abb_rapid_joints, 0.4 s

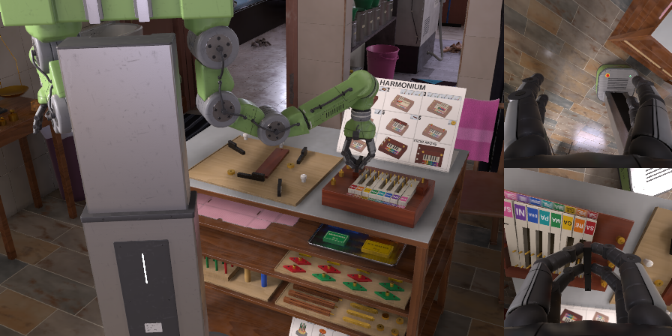R joints 71 1 47 63 119 147 -22, 221 -620 922, -3 2 -100, 32 95 0, 6, tips 19 -12 146, 18 11 146, -18 10 146, -18 -12 146. L joints 26 -35 92 60 71 -160 135, 398 348 1011, 0 0 -100, 0 -100 0, 126, tips 18 74 147, 18 -74 147, -18 -74 147, -18 74 147. Torso joints 769. Base. Camera -1350 -281 1715, 89 0 -45, -2 -100 -4
T_ROB_R: MoveAbsJ [70.9,1.1,46.6,63.1,119.5,146.6,-21.8], vmax, fine, tool0;
T_ROB_R: g_MoveTo 6.5;
T_ROB_R: Set_thumb [18.7,-11.6,145.9];
T_ROB_R: Set_index [18.4,10.8,145.8];
T_ROB_R: Set_middle [-18.4,10.3,145.6];
T_ROB_R: Set_ring [-18.4,-12.4,145.7];
T_ROB_L: MoveAbsJ [25.6,-35.3,92.4,59.9,70.5,-159.9,134.9], vmax, fine, tool0;
T_ROB_L: g_MoveTo 126.1;
T_ROB_L: Set_thumb [18.4,74.0,146.6];
T_ROB_L: Set_index [18.4,-74.1,146.5];
T_ROB_L: Set_middle [-18.4,-74.1,146.5];
T_ROB_L: Set_ring [-18.4,74.1,146.5];
Set_torso [768.6];
Set_base [0.0,0.0,0.0];

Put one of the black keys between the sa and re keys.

T_ROB_R: MoveAbsJ [71.1,8.9,35.8,63.0,124.2,140.8,-3.9], vmax, fine, tool0;
T_ROB_R: g_MoveTo 0.0;
T_ROB_R: Set_thumb [18.7,0.7,140.1];
T_ROB_R: Set_index [18.4,-6.8,137.1];
T_ROB_R: Set_middle [-18.4,-6.5,137.7];
T_ROB_R: Set_ring [-18.4,4.9,137.9];
T_ROB_L: MoveAbsJ [25.6,-35.3,92.3,60.0,70.5,-159.9,134.8], vmax, fine, tool0;
Set_base [-0.1,-0.1,0.0];
